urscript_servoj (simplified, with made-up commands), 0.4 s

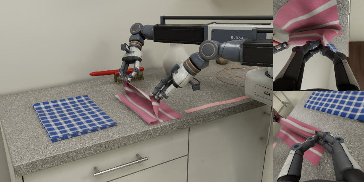R joints 65 87 218 44 -101 2, 447 -627 992, 52 50 -69, 51 -83 -21, 0, tips 0 -7 146, 12 4 148, -12 1 145. L joints -58 87 90 -13 -43 -54, 440 -390 997, 50 -51 -70, 55 81 -20, 0, tips 0 8 146, 12 -5 147, -12 -5 147. Torso joints 684. Camera 978 480 1390, -43 -83 -35, -88 47 -3
right: servoj([1.1362, 1.5220, 0.218, 0.7749, -1.7701, 0.0340])
right: rq_move(255)
right: set_thumb([0.000, -0.007, 0.146])
right: set_index([0.012, 0.004, 0.148])
right: set_middle([-0.012, 0.001, 0.145])
left: servoj([-1.0184, 1.5216, 0.090, -0.2347, -0.7484, -0.9512])
left: rq_move(255)
left: set_thumb([0.000, 0.008, 0.146])
left: set_index([0.012, -0.005, 0.147])
left: set_middle([-0.012, -0.005, 0.147])
set_torso([0.684])

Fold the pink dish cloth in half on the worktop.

right: servoj([1.1422, 1.5142, 0.216, 0.7687, -1.7694, -0.0104])
right: set_thumb([0.000, 0.000, 0.142])
right: set_index([0.012, -0.004, 0.144])
right: set_middle([-0.012, -0.001, 0.144])
left: servoj([-1.0236, 1.5116, 0.087, -0.2364, -0.7384, -0.9748])
left: set_thumb([0.000, -0.001, 0.142])
left: set_index([0.012, 0.002, 0.144])
left: set_middle([-0.012, 0.002, 0.144])
